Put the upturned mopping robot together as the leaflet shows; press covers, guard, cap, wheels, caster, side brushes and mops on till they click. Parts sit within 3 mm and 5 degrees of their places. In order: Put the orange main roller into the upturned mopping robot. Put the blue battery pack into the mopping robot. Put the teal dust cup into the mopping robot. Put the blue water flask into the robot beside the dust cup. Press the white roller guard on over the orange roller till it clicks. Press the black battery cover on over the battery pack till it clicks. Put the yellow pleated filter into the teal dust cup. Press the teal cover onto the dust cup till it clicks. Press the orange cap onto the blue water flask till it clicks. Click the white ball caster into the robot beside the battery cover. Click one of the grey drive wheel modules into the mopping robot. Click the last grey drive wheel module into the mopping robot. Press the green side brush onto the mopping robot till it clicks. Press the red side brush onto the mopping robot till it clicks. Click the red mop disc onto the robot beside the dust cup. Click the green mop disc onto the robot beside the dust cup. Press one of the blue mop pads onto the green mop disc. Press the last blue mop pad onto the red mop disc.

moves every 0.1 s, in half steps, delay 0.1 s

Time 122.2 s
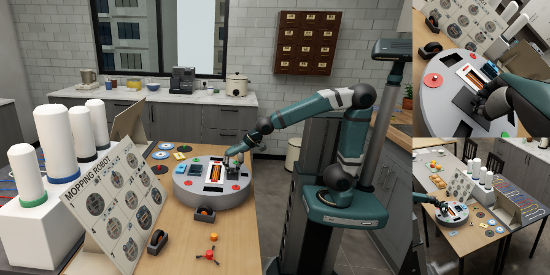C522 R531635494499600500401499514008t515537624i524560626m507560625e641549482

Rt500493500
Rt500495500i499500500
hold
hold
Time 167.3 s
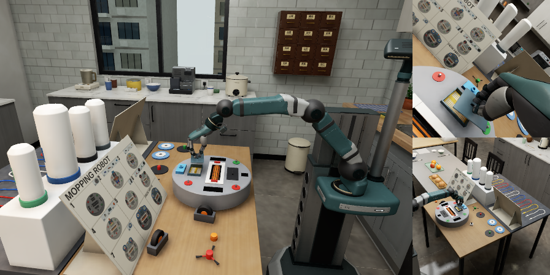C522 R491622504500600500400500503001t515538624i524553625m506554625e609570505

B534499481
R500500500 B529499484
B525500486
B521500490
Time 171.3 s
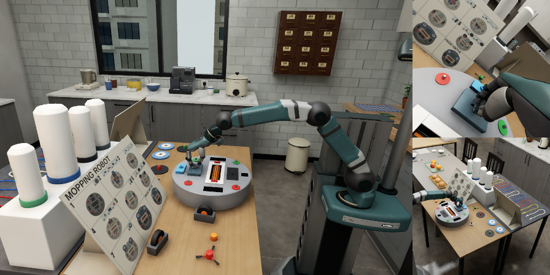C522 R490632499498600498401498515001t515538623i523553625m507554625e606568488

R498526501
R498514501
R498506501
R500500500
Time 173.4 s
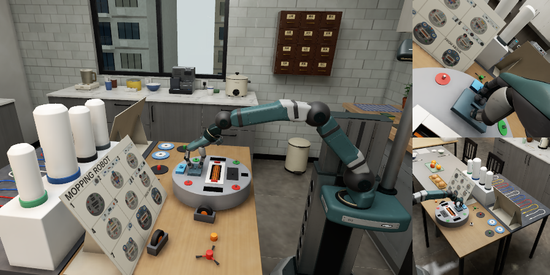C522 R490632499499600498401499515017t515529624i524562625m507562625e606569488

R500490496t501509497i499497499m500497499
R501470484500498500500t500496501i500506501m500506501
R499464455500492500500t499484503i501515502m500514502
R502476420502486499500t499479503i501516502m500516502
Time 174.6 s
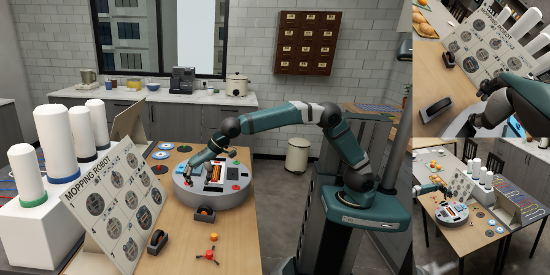C522 R495628455500600499401500487040t515519624i524574626m506574625e610565475

R539524388500480500500
R541530391500480500500
R541542400502480499500
R537556415500484500500
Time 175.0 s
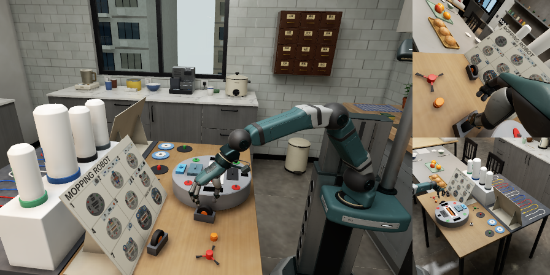C522 R502633432500600500404500473040t515519624i524574626m506574625e613565468

R529560438500488500500
R517554467
R506538486
R503520496
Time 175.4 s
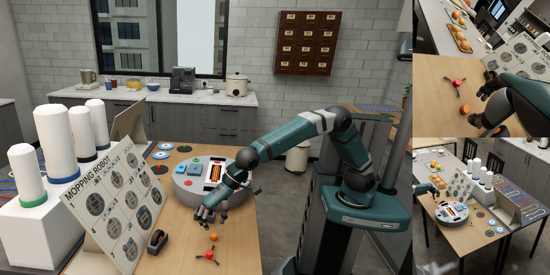C522 R508644420500600500407500464040t515519624i524574626m506574625e613566464

hold
hold
hold
hold
R499512498
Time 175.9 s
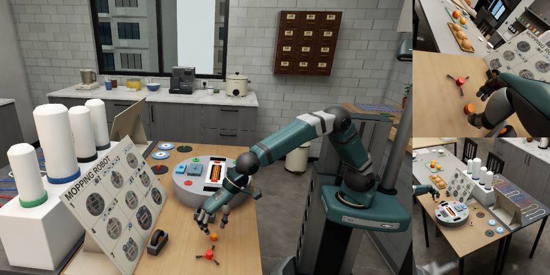C522 R508647419500600500407500464040t515519624i524574626m506574625e612566463

R500524496
R500530496
R502528499t500506500i500494500m500495500
R501524502
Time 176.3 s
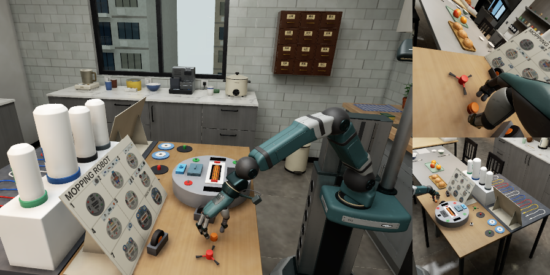C522 R508650419500600500407500464040t515519624i524574626m506574625e611567463

R500518500i500494500m500495500
Rt500504500i500494500m500495500
Rt500504500i500494500m500495500
R500500500t500504500i500494500m500495500
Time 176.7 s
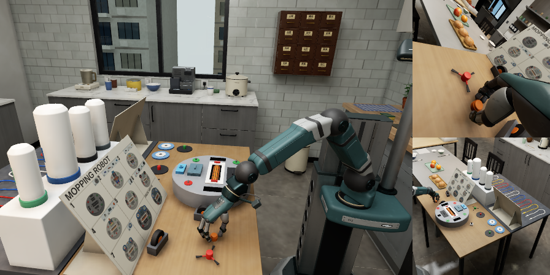C522 R508654419500600500407500464026t515526624i524566626m506567625e610568462

Rt500504500i500494500m500495500
Rt500504500i500494500m500495500
Rt500499500i500499500m500495500
Rt501506499i499497499m500498499
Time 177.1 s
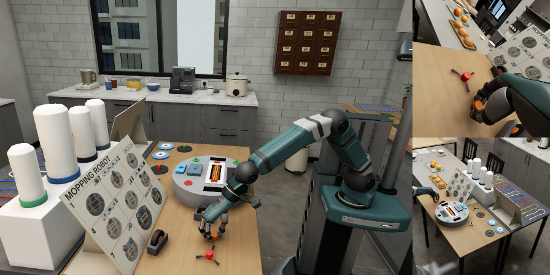C522 R508654419500600500407500464019t515528625i524561626m506562626e610568462

Rt501513497i499494498m500497498
Rt501516495i499493497m500496497
Rt501512497i499494498m500496498
Rt501512497i499492498m500494498
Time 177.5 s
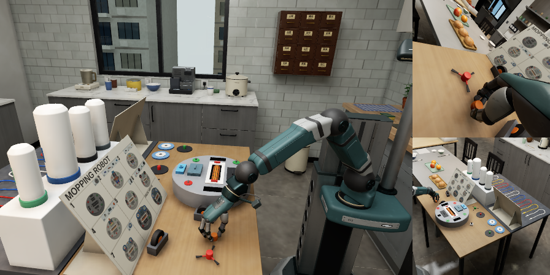C522 R508654419500600500407500464017t515530624i524560626m506562625e610568462

hold
Rt502513497
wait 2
Rt502514496
Ri498492497m499493497
hold
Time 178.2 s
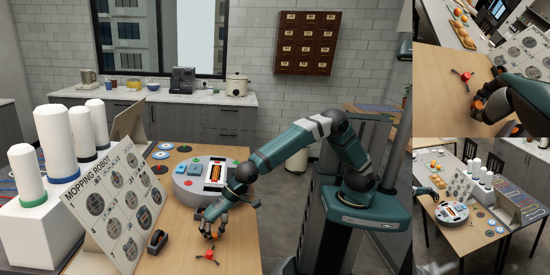C522 R508654419500600500407500464017t515529625i525560626m507562625e610568462

Rt502515496
hold
Ri498492497
R500496500t503516495
R498474501i498491497
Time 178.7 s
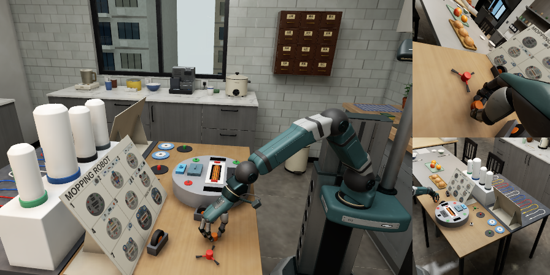C522 R508654419500600500407500464016t515529625i525560626m506562625e610568462

R495448507
R484426522500504500500t502517495
R471420540500508500500m500493497
R457424560500512500500
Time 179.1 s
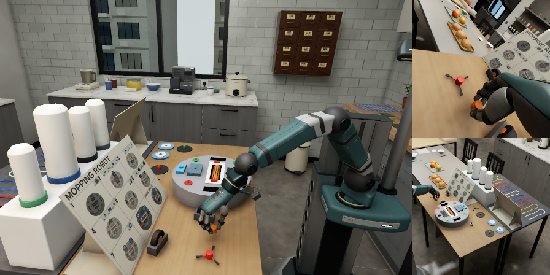C522 R507645421500600500406500465016t516530624i525560626m506562625e612566464

R449438576500516500500
R445452589500518500500
R444464596500518500500
R448472599500518500500
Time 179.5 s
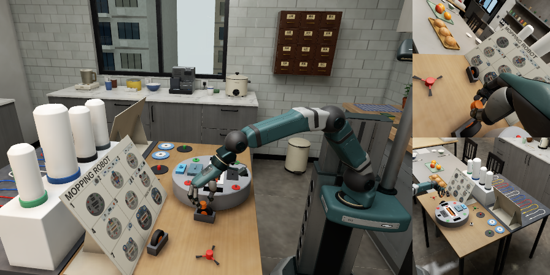C522 R497632435500600500403500475016t516530624i525560626m506562625e609567468

R449478603500518500500
R452484608500518500500
R456488611501518502500
R460490611501516502500
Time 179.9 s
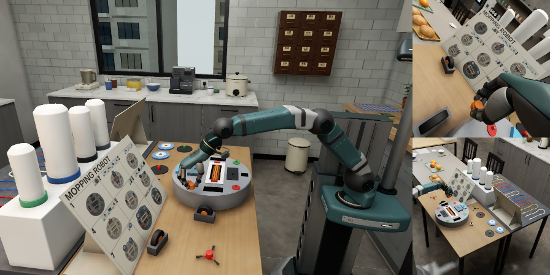C522 R487627456500600499401500488016t516530624i525560626m506562625e603572474

R463492611500516500500
R467496614500518500500
R471498614500518500500
R477498609501516502500
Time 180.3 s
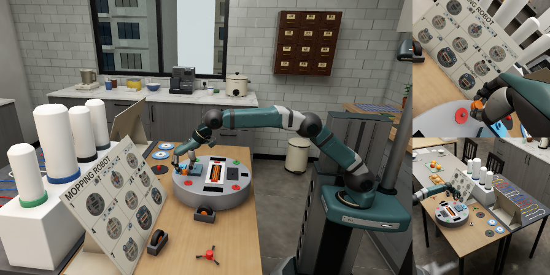C522 R480625475500600500400500499016t516530624i525560626m506562625e596578482

R482498600501514502500
R488502576500510500500
R493508551500508500500
R495510525
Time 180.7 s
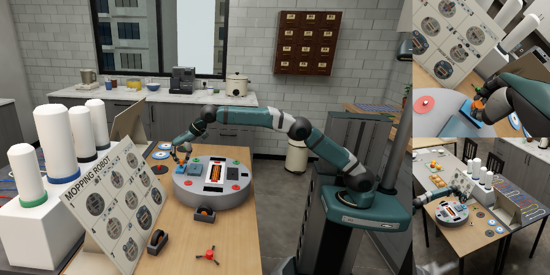C522 R475625498500600500401500511016t516530624i525560626m506562625e591585489

R498508510
R501506502
R501506502
R500502500
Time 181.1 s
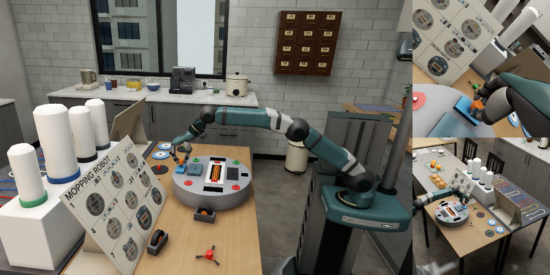C522 R474627501500600500401500513016t516530624i525560626m506562625e591586490

hold
hold
hold
hold
R502504499t501517495i497489497
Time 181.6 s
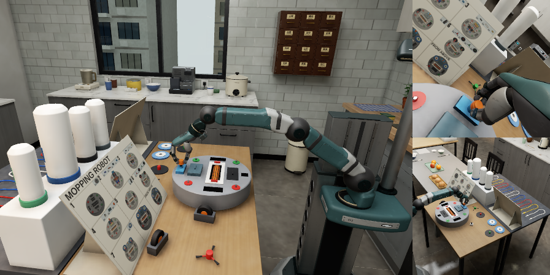C522 R474627501500600500401500513016t516530624i525560626m506562625e591585490

R501510497
R501512497
R499512498
R500510500
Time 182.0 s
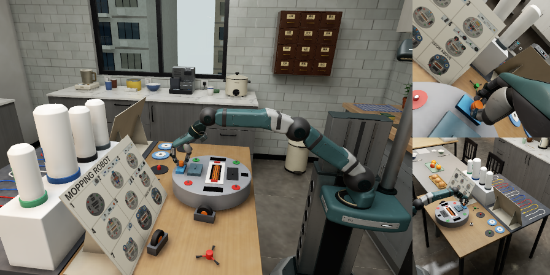C522 R474629501500600500401500513016t515530624i524560626m506562625e591585490

R500512500
hold
hold
hold
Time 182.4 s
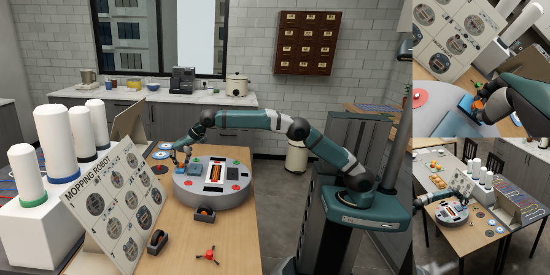C522 R474631501500600500401500513016t515530624i524560626m506562625e591585490

R500502500t502519494i498488495m500492497
R500506500t503523492i498486494m500490496
R502514499t503524491
R502522499
R500528500
